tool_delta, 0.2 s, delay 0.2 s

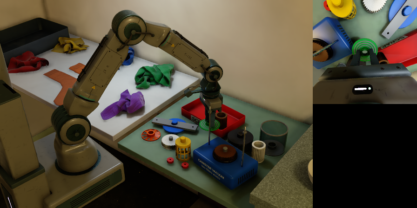R 162 906 1281, 0 100 0, -26 0 97, 27. Base. Camera 1792, -3 54 84, 100 5 0

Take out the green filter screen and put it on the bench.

R511511573500500500496 B500500500
